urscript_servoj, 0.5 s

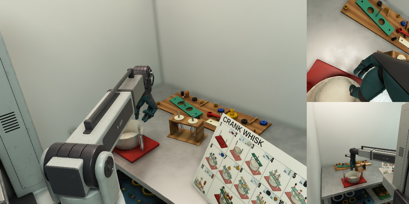R joints -43 90 134 1 -88 44, 467 446 965, -59 3 -81, 81 1 -59, 29, tips 15 26 122, 24 70 123, 6 69 123, -9 31 77, -18 31 69. Torso joints 696. Base. Camera -70 -682 1701, 42 78 -47, 84 -53 -11
servoj([-0.7576, 1.5650, 0.134, 0.0128, -1.5282, 0.7670])
rq_move(176)
set_thumb([0.015, 0.026, 0.122])
set_index([0.024, 0.070, 0.123])
set_middle([0.006, 0.069, 0.123])
set_ring([-0.009, 0.031, 0.077])
set_little([-0.018, 0.031, 0.069])
set_torso([0.696])
set_base([0.000, 0.000, 0.0000])

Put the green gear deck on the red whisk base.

servoj([-0.7516, 1.5913, 0.138, 0.0138, -1.5562, 0.7603])
rq_move(177)
set_thumb([0.014, 0.026, 0.122])
set_index([0.023, 0.069, 0.123])
set_little([-0.018, 0.032, 0.070])
